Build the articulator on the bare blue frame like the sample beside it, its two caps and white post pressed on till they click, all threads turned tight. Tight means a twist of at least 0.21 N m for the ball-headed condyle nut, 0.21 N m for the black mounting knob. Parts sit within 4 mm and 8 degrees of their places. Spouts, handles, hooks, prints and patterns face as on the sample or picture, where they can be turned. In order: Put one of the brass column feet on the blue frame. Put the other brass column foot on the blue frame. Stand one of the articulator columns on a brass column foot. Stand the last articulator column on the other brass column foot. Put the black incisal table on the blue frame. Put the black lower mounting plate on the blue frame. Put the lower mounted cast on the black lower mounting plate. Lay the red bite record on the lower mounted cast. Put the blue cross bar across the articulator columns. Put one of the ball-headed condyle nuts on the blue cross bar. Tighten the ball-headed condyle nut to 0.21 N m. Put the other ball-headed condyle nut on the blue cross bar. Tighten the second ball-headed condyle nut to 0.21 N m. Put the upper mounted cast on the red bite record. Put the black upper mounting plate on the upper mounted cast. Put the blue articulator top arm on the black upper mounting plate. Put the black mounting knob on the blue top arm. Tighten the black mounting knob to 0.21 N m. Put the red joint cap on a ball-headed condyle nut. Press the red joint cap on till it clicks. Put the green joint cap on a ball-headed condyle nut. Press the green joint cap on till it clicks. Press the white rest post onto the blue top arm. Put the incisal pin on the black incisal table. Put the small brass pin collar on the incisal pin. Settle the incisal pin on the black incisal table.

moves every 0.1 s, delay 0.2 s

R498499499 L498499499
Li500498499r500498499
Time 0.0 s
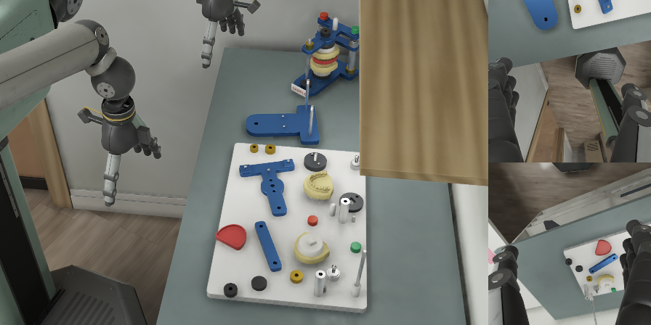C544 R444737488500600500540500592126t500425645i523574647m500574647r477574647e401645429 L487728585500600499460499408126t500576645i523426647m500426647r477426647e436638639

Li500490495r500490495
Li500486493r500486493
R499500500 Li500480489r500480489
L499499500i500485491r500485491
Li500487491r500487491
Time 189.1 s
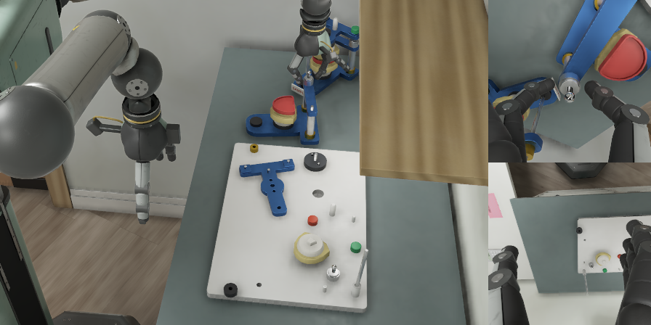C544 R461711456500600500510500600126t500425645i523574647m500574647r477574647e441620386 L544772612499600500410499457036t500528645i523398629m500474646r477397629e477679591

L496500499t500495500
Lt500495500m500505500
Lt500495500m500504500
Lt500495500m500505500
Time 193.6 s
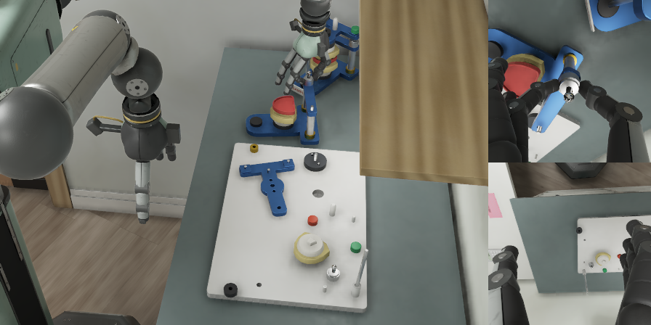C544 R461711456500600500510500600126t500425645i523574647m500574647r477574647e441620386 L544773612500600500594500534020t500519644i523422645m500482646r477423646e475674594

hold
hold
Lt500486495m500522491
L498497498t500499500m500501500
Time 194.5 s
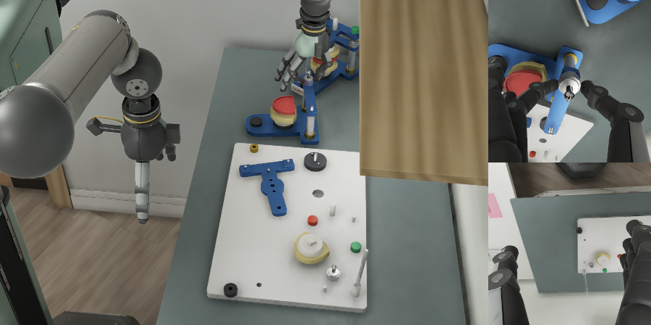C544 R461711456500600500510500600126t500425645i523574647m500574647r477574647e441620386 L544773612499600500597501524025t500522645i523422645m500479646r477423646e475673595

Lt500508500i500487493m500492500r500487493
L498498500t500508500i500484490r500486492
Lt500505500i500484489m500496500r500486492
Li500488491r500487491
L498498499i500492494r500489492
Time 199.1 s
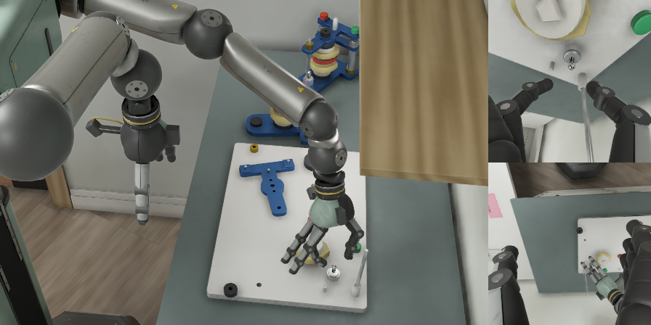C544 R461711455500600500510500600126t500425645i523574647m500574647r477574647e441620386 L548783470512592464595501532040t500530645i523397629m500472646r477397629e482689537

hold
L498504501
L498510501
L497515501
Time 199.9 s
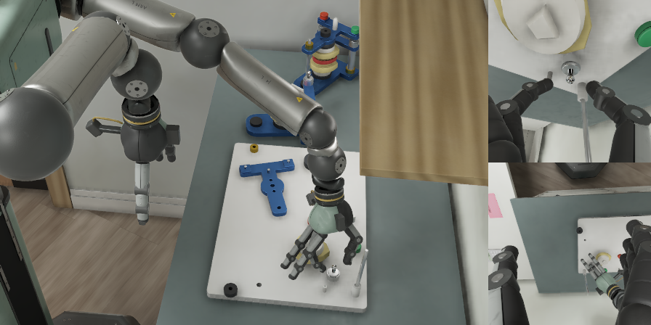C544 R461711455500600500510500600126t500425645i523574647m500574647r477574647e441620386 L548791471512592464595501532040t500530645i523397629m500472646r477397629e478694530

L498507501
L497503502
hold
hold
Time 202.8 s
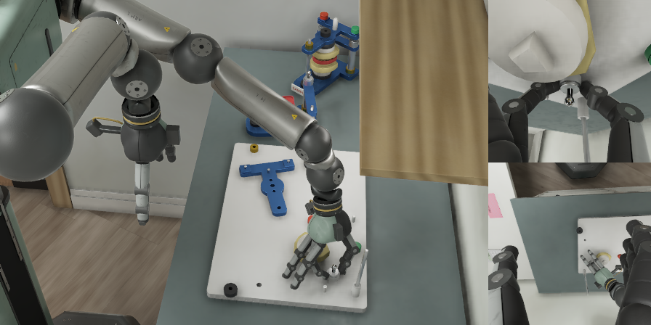C544 R461711455500600500510500600126t500425645i523574647m500574647r477574647e441620386 L548795471512592464595501532021t500520644i523404634m500482646r477404635e478695530

L496465520500497500500t500485495r500507504
L496464531500496500500m500523490r500507504
L496469541500495500500r500507504
L495475547499494500500r500507504
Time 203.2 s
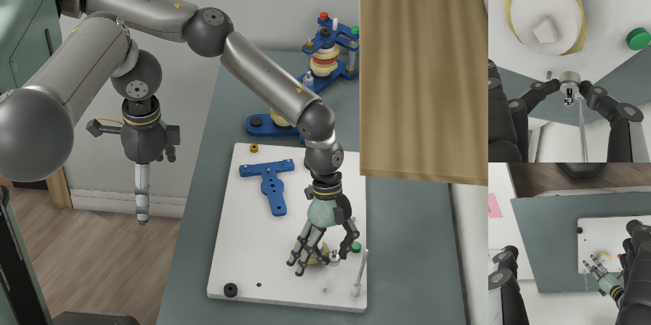C544 R461711455500600501510500600126t500425645i523574647m500574647r477574647e441620386 L548782476514593465593500536021t500520644i523413641m500482646r477413640e484687550

L495483551499493501500r500507503
L495488553500492501500e493491546
L495492553500491500500
L496493552500491500500
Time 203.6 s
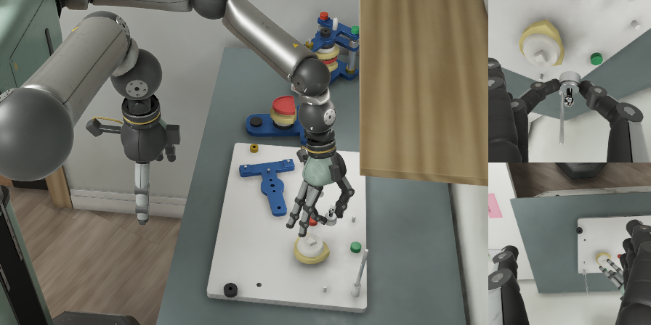C544 R461711455500600500510500600126t500425645i523574647m500574647r477574647e441620386 L547773497517592466589500545021t500520644i523414642m500482646r477421644e482682574

L496494553500491500500
L496493553500491500500
L495494553500491500500
L496493552500491500500
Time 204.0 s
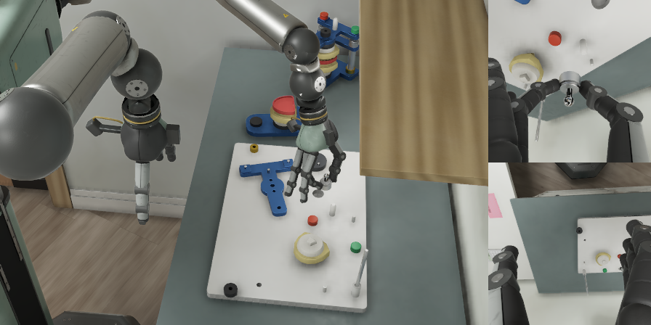C544 R461711455500600500510500600126t500425645i523574647m500574647r477574647e440620386 L546770521522592469582500557021t500520644i523414642m500482646r477423645e475681593

L496493553500491500500
L496493553500491500500e481494527
L496494553500491501500e481492524
L496493553500491500500e483492522
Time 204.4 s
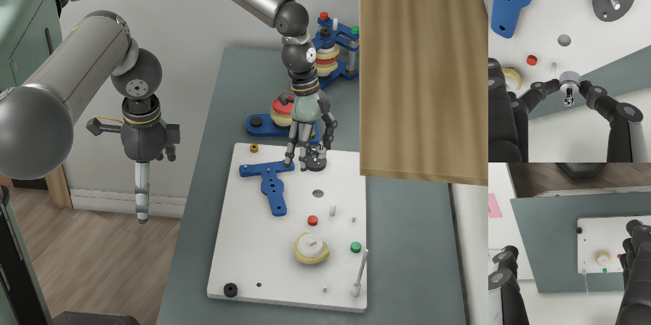C544 R461711456500600500510500600126t500425645i523574647m500574647r477574647e441620386 L545768544526592472573500568021t500520644i523414642m500482646r477423645e466679608

L496494552500492500500e482496520
L496493551500493500500e482496518
L496495547501494500500
L497497541501494500500
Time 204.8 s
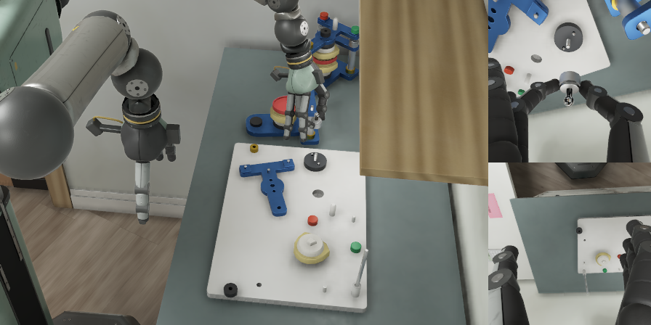C544 R461711456500600500510500600126t500425645i523574647m500574647r477574647e441620386 L544765568529592475564500577021t500520644i523414642m500482646r477423645e457676618

L497501531
L498507517500498500500
L499508507
L499503501
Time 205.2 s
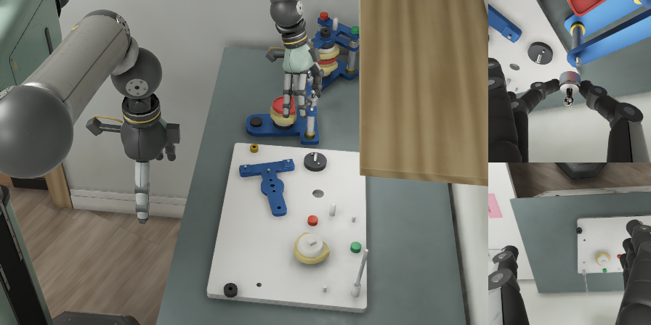C544 R461711456500600500510500600126t500425645i523574647m500574647r477574647e441620386 L543766584531592478559500581021t500520644i523414642m500482646r477423645e453676622

hold
L498498499
hold
hold
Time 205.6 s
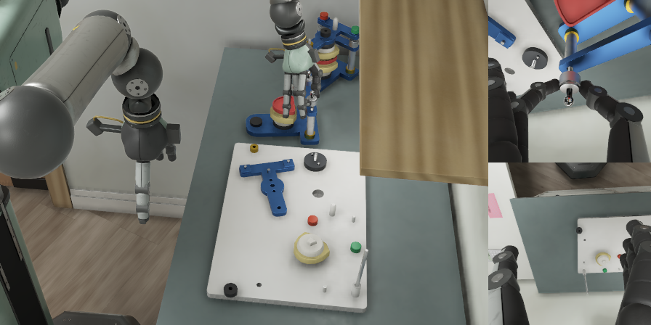C544 R461711456500600500510500600126t500425645i523574647m500574647r477574647e441620386 L544767585531592478558500581021t500520644i523414642m500482646r477423645e453676622

hold
L500499497
L501499496
hold
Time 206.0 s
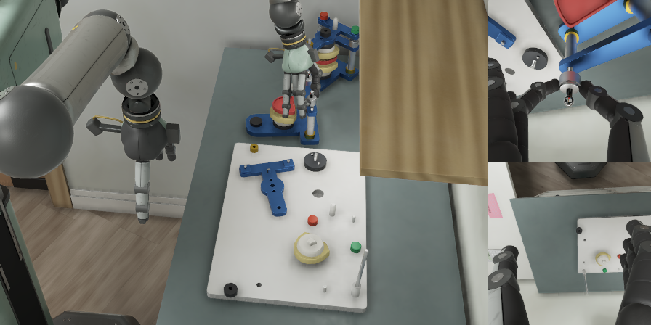C544 R461711456500600500510500600126t500425645i523574647m500574647r477574647e441620386 L544768585531592478558500581021t500520644i523414642m500482646r477423645e453676621

hold
hold
L499500500499500500500
L500501500498500500500
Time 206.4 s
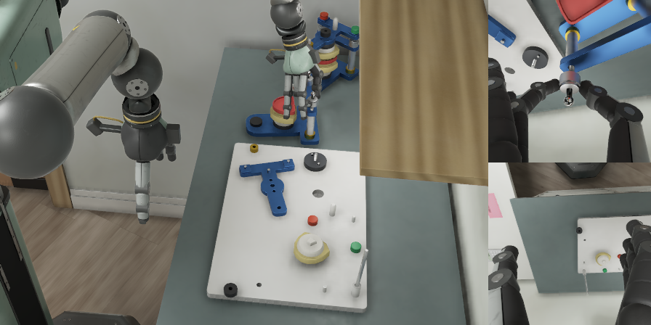C544 R461711456500600500510500600126t500425645i523574647m500574647r477574647e441620386 L544768584531592478558500581021t500520644i523414642m500482646r477423645e453676621

hold
hold
hold
L498500499
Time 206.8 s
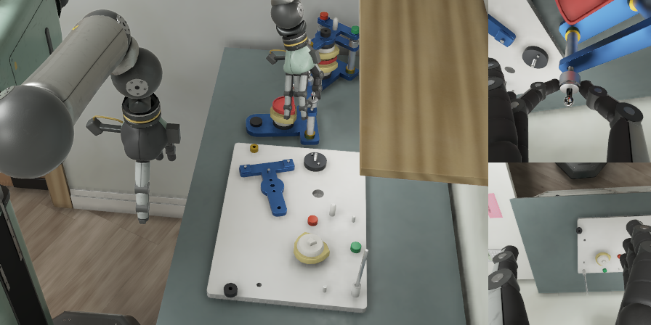C544 R461711456500600500510500600126t500425645i523574647m500574647r477574647e441620386 L544768585531592476558502581021t500520644i523414642m500482646r477423645e453677621

L498502499
L498503500
L498504500
L499504499
L499502499
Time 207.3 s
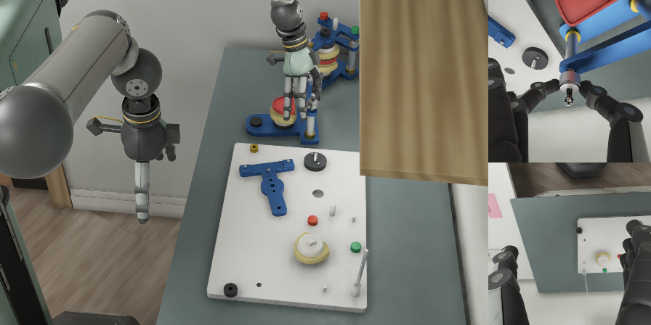C544 R461711456500600500510500600126t500425645i523574647m500574647r477574647e441620386 L544770585531592476558502581021t500520644i523414642m500482646r477423645e453678621

L498500499
hold
hold
Lt500493498i500499499m500512496
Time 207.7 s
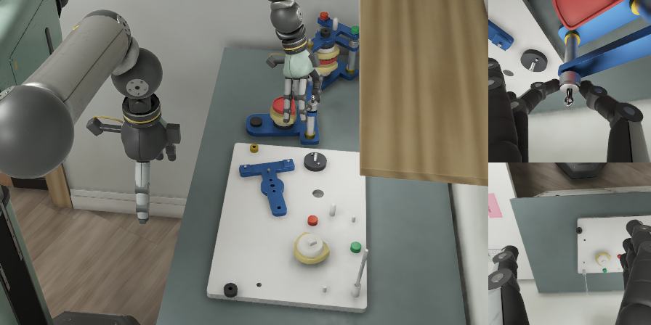C544 R461711456500600500510500600126t500425645i523574647m500574647r477574647e441620386 L544771585531592476558502581021t500521645i523415642m500482646r477423645e454678621

Lt500499500i500499500m500501500
Lt500501500m500499500
Li500499499
L499499499t500500499m500499500
Lt500501500m500499500r500498499
Lt500505500m500495500r500497499
Lt500508500i500491494m500492500r500486493
Li500488491r500483491
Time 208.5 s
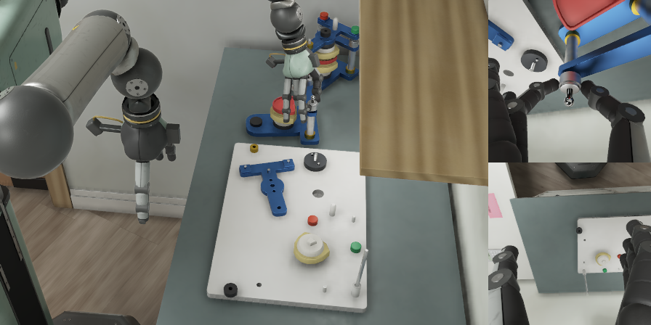C544 R461711456500600500510500600126t500425645i523574647m500574647r477574647e441620386 L544771585531592476558502581026t500523645i523414642m500479646r477422644e454678621

L499494499500499500500t500504500i500489492m500496500r500484490
L499488499500498500500i500491493r500489492
L499482498501490501500i500494495r500495496
L498480498502479503500r500496497
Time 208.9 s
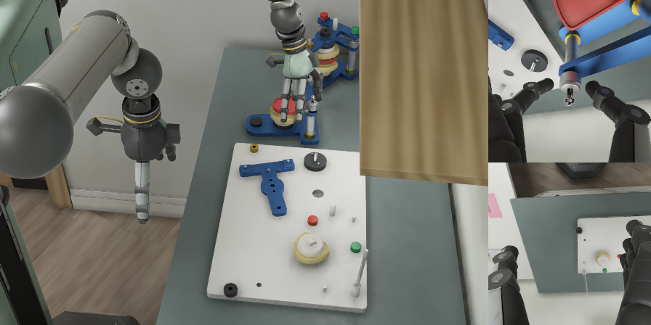C544 R461711456500600500510500600126t500425645i523574647m500574647r477574647e441620386 L544770585531592476557502582040t500530645i523402634m500472647r477404635e453677621

L498479497502469504500r500496496
L500477496502461505500i500498498
L500477497502458506500i500497497r500496496e521491483
L500479497501457506500r500496496e524490479
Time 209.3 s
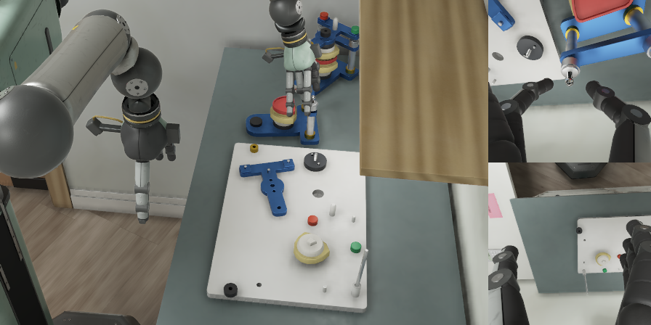C544 R461711456500600500510500600126t500425645i523574647m500574647r477574647e441620386 L544762585533594490524502597040t500530645i523400631m500472647r477401632e455675620

L500480498500456506500r500496496e526490475
L499481498499456506500e526482473
L500485498498456505500i500496497e525476471
L500492499497456504500e523477469
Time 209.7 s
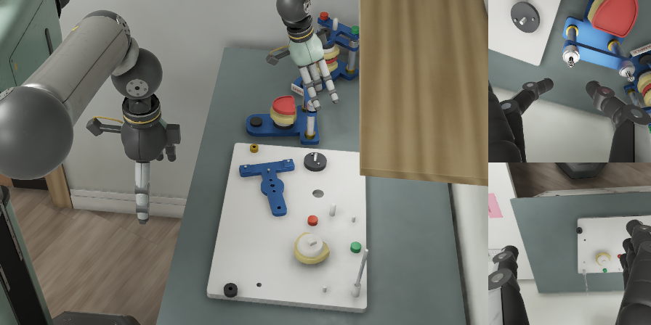C544 R461711456500600500510500600126t500425645i523574647m500574647r477574647e441620386 L544753584524597509460501592040t500530645i523400631m500472647r477401632e465669610

L500501499496456504500i500498498e522483468
L500510499495456503500r500496496e519490470
L500515500495457502500e516496473
L500517501495457501500e513507478
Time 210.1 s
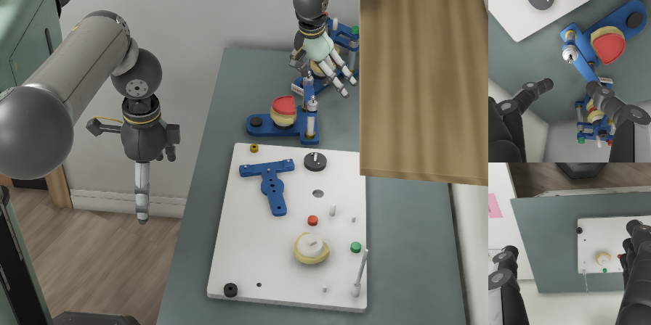C544 R461711455500600500510500600126t500425645i523574647m500574647r477574647e441620386 L545752584509599514412501548040t500530645i523397629m500472647r477401633e473661599

L499518500495457500500e510515485
L498520500494457499500r500496496
L498520500494461498500
L498519500496466498500
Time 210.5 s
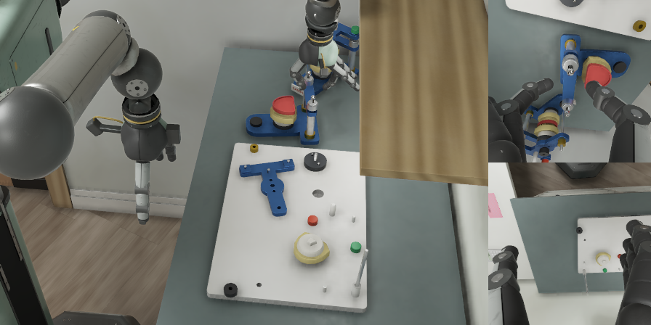C544 R461711455500600500510500600126t500425645i523574647m500574647r477574647e441620386 L545760584499600508401500484040t500530645i523397629m500472647r477402633e477666593

L498516500497474498500
L498513499498483499500r500496496
L498509500499490499500
hold
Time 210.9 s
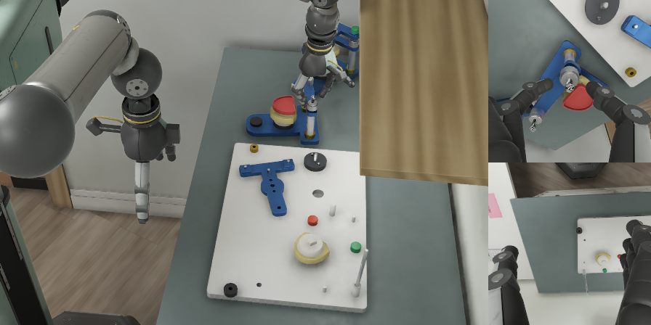C544 R461711456500600500510500600126t500425645i523574647m500574647r477574647e441620386 L545768584499600501418500442040t500530645i523397629m500472647r477402633e476673593

hold
L498499499r500495496
L498502499499500499500t500497500m500504500
L498504499t500495500m500505500
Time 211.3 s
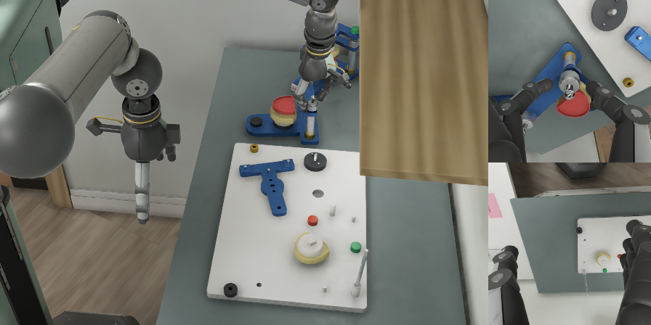C544 R461711456500600500510500600126t500425645i523574647m500574647r477574647e441620386 L545770584499600501422500437040t500530645i523397629m500472647r477402633e476674594

Lm500505500
L499500499t500495500m500505500
Lt500496500m500505500
Lt500496500m500505500
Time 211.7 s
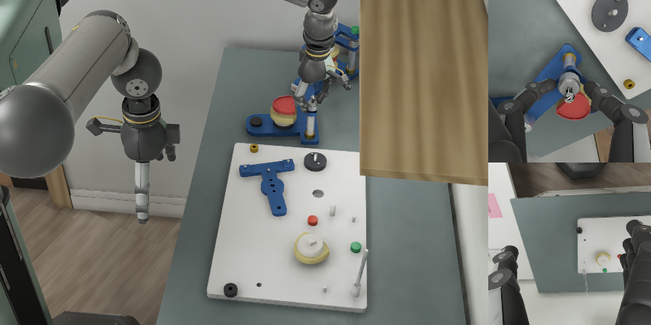C544 R461711456500600500510500600126t500425645i523574647m500574647r477574647e441620386 L545772584500600500422500437031t500526645i523397629m500477647r477399630e475674594

Lt500496500m500505500
Lt500496500m500500499
Lt500498500m500504499
L498499499500503500500t500493497i500504504m500514495r500501501
L498499499500518500500t500487495i500506505m500523491r500505504
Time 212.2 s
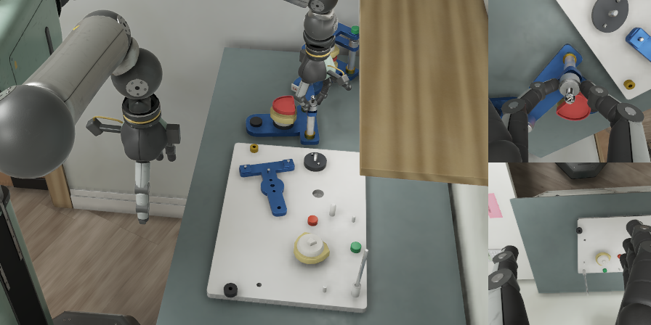C544 R461711456500600500510500600126t500425645i523574647m500574647r477574647e441620386 L545772584500600500422500437024t500521645i523397629m500480647r477398630e476675594

L498499499500536500500t500485494i500506505m500525489r500508506
L498498499499548500500i500506505r500507505e503491495
L498498499499553500500i500506505m500524490r500506505
L498498500500555500500i500506505r500507504
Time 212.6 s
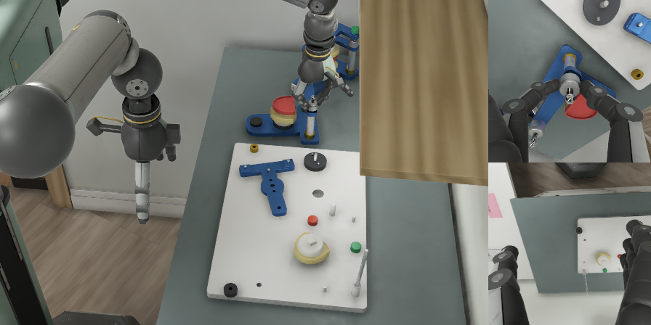C544 R461711456500600500510500600126t500425645i523574647m500574647r477574647e441620386 L545772584500600500405500469021t500520644i523403634m500482646r477405635e476672594

L498499500500555500500i500506504r500507504
L499499500500555500500t500485494r500506504
L499498500500556500500i500503502r500507504
L499498500500556500500i500504503r500507504e502500494
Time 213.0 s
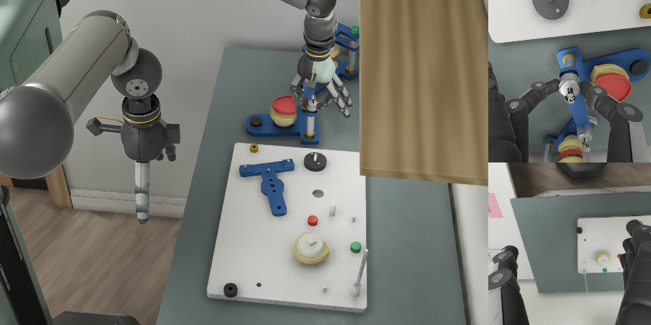C544 R461711455500600500510500600126t500425645i523574647m500574647r477574647e441620386 L545772584500600499413500549020t500520644i523410639m500482646r477413640e477668593

L499499500500556500500r500504502e503505496
L499499500500556500500i500501501r500503501
L499499500500556500500i500498499e503501495
L499498499500556500500r500503501e502504496
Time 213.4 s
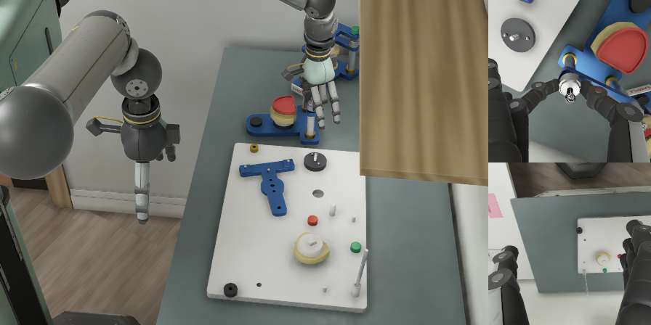C544 R461711456500600500510500600126t500425645i523574647m500574647r477574647e441620386 L545772584500600500479500598020t500520644i523413642m500482646r477419644e477668592

L499499499500556500500
L499499499500555500500e503501495
Re500503500 L499498499500555500500e502504495
L499499499500556500500e502502497
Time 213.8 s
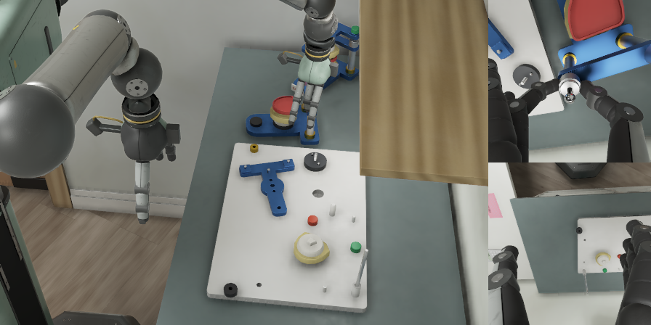C544 R461711456500600500510500600126t500425645i523574647m500574647r477574647e441619386 L544772584500600500558500581020t500520644i523411640m500482646r477422645e477667592

L499498499500556500500e502501497
L499499499500556500500e502502497
L499499499500556500500e502503498
L499499499500555500500e502502498
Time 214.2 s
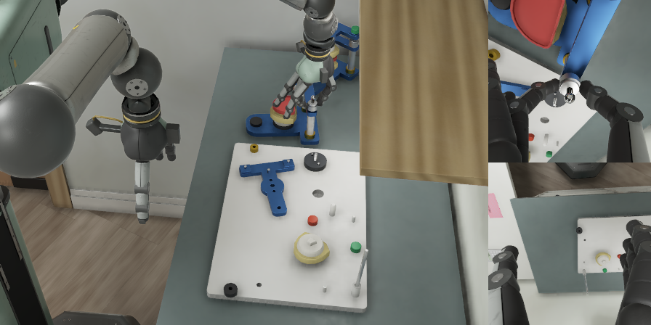C544 R461711456500600500510500600126t500425645i523574647m500574647r477574647e441620386 L545772584500600501599500511020t500520644i523411640m500482646r477422645e477668593

L499498498500555500500e503501498
L499499498500551500500e503502498
L499499499500543500500
L498498499499525500500
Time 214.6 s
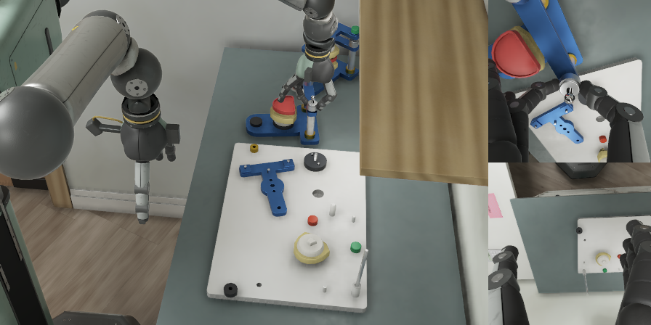C544 R461711456500600500510500600126t500425645i523574647m500574647r477574647e441620386 L545772584500600501575500434020t500520644i523411640m500482646r477422645e477668593

L498499499500509500500
hold
L498498499500500500500
hold
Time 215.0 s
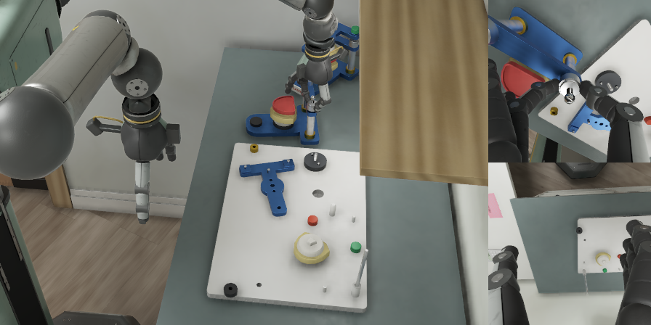C544 R461711456500600500510500600126t500425645i523574647m500574647r477574647e441620386 L545772584501600501551500414020t500520644i523411640m500482646r477422645e477667593

Lt500489496m500519493
Lt500496499m500507498
L498498498500497500500t500501500m500499500
L498498498500483500500
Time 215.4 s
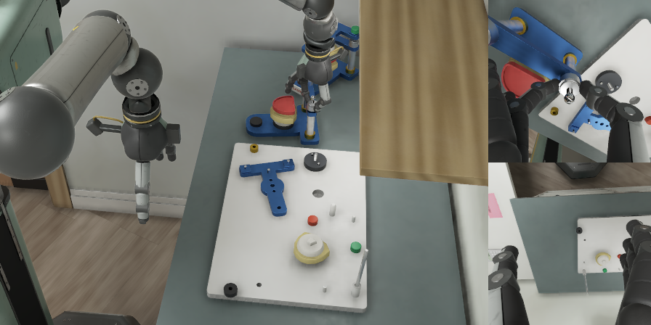C544 R461711456500600500510500600126t500425645i523574647m500574647r477574647e441620386 L545772584500600500551500414021t500520644i523411640m500482647r477422645e477667593

L498498498499467500500t500501500
L498498499499453499500t500501500m500500499
L498498500500446499500t500503500m500498500
L498499500500443500500t500507500i500496497m500495499r500492496
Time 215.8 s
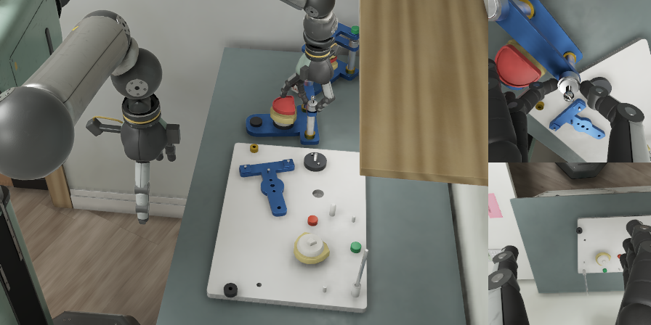C544 R461711456500600500510500600126t500425645i523574647m500574647r477574647e441620386 L545772584501600499584499445026t500522644i523411640m500478647r477422645e476669594

L498499500500442500500t500508500i500493495r500486492
L498499499501441500500t500505500i500490492m500496500r500486492
L498499499501441500500t500501500r500487491
L499499499500442500500r500490492
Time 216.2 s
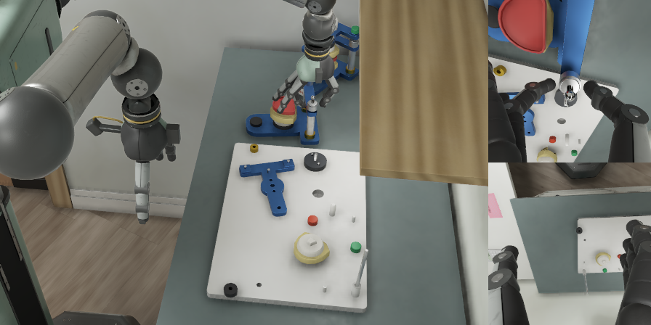C544 R461711456500600500510500600126t500425645i523574647m500574647r477574647e441620386 L545772584501600500596499529037t500528645i523405635m500474646r477410639e475674595

L499499500500442500500i500497498r500491494
L498499499501441500500e502504493
L498499499501442500500i500496497e503499493
L498499499501442499500i500495495r500498499e504498495
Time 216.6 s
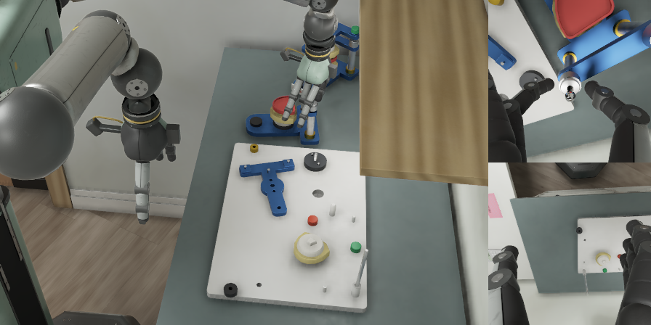C544 R461711456500600500510500600126t500425645i523574647m500574647r477574647e441620386 L545772584500600501538500593037t500528645i523403634m500473647r477399630e475677594

L498499499500442499500
L498498499500442500500i500496496e504500493
L498499500500441500500i500496496
L499498499501441500500i500496496r500499499e502500493
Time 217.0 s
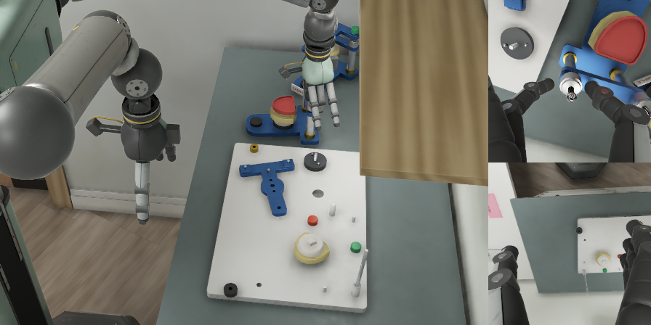C544 R461711456500600500510500600126t500425645i523574647m500574647r477574647e441620386 L544772584499600501453499588037t500528645i523401633m500473647r477398630e476677594

L497499500500441500500e503500496
L499498499500441499500
L498499500501442500500e501504494
L497500499500442500500i500496496e502502496
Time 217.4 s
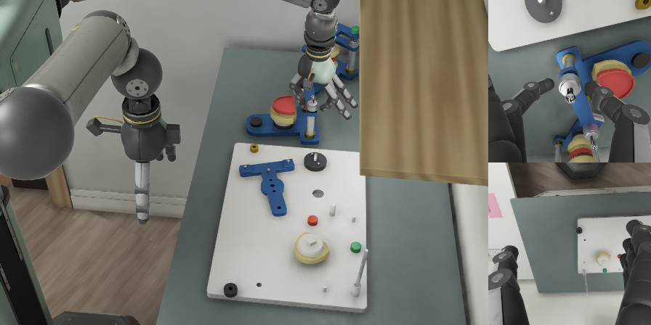C544 R461711456500600500510500600126t500425645i523574647m500574647r477574647e441620386 L545771584499600500402499519037t500528645i523401633m500473647r477399630e476677594

L499498499500442499500
L498499500501447500500e502501495
L498499499501454500500i500496496
L499498498500473499500
